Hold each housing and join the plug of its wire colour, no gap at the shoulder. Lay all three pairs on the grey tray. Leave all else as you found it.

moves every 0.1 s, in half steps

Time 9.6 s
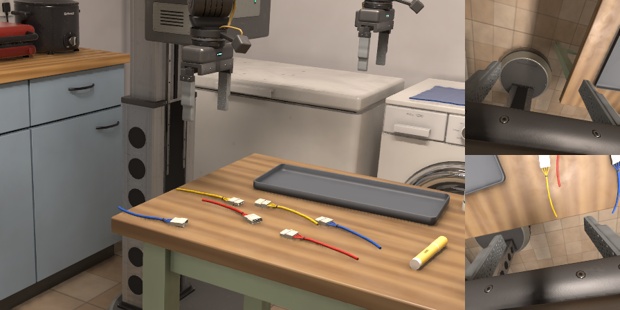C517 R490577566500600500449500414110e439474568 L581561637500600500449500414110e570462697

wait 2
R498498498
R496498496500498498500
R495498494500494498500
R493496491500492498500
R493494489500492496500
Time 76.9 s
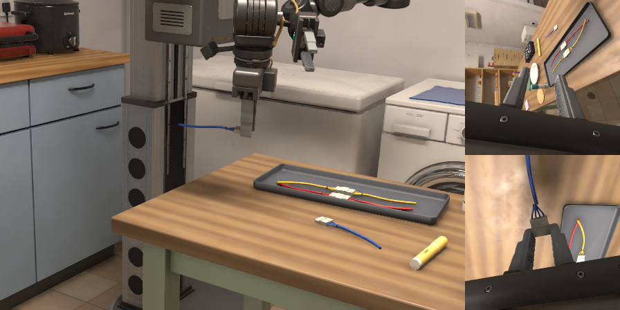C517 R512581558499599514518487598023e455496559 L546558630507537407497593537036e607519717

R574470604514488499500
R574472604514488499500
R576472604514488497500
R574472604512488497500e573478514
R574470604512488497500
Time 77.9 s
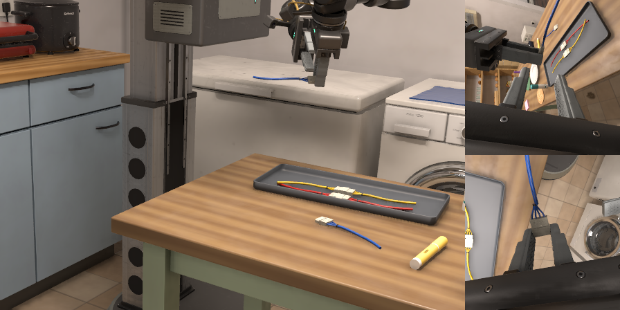C517 R550565612497594534496466594023e494487568 L546558630507537408497593537036e607519717

R526466598506494498500
R506470579504496498500
R493476558
R491484537
R494492520
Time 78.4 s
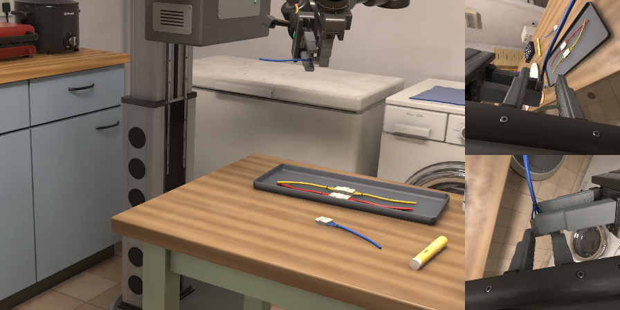C517 R552558631497593537493463593023e501483573 L546558630507537407497593537036e607519717

R497496510
hold
hold
hold
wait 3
R500502500
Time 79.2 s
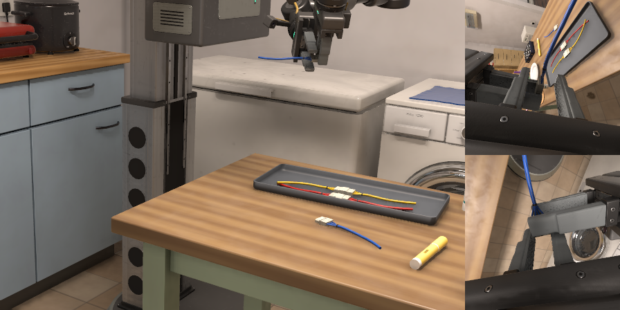C517 R552558633497593537493463593023e501483573 L546558630507537407497593537036e607519717

hold
hold
hold
L500500500500500500464
hold
hold
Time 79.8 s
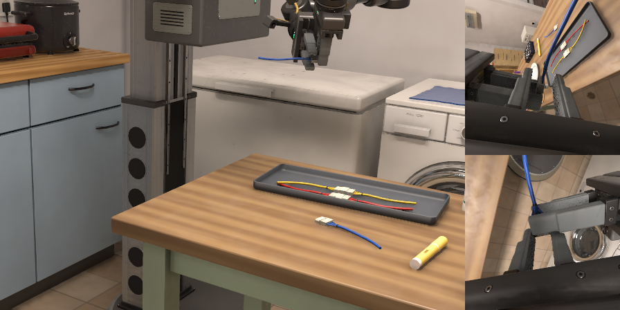C517 R552558633497593537493463593023e501483573 L546558630507537408497593537022e607519717

hold
hold
hold
R498498500500500500510
R500498500500500500508
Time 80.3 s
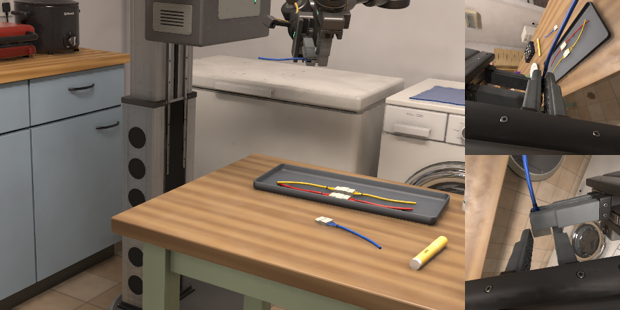C517 R552558633497593537493463592033e501483573 L546558630507537407497593537006e607519717

hold
R500500500
R502500500
R508500501
R520498500
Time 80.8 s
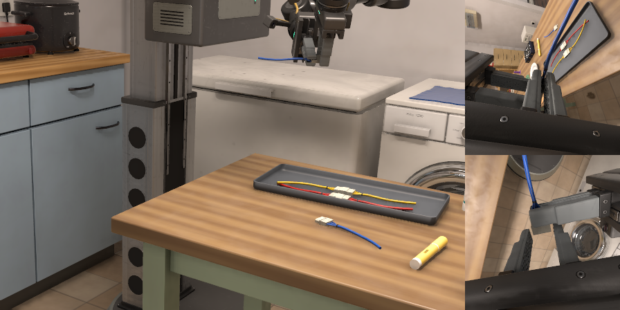C517 R553558632497593537493463592031e502483573 L546558630507537408497593537006e607519717

R532498497
R532504480498506502500
R518518451494512504500
R502532420492518505500 L498500500500502496500
R490542395487522507500 L498500500501504490500
